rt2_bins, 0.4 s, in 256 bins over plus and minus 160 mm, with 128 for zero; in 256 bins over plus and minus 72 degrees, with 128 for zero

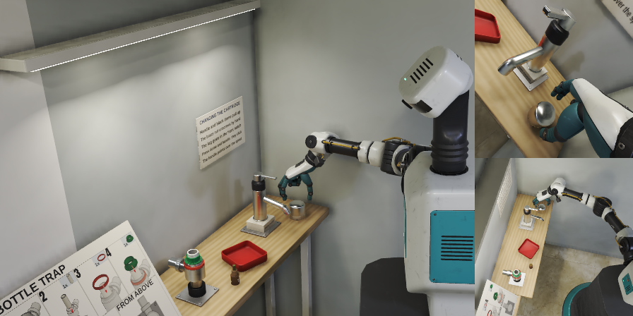R 396 -704 880, 0 0 -100, 100 1 0, 70, tips 15 4 124, 24 89 126, 6 90 126, -10 40 66, -22 39 60. Base. Camera 154 1021 1743, 23 -90 -38, -97 -22 -7

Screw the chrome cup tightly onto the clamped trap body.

0 129 128 104 128 128 128 69 128 128 128 128 128 128 128 128 128 128 128 128 128 128 128 128 128 128
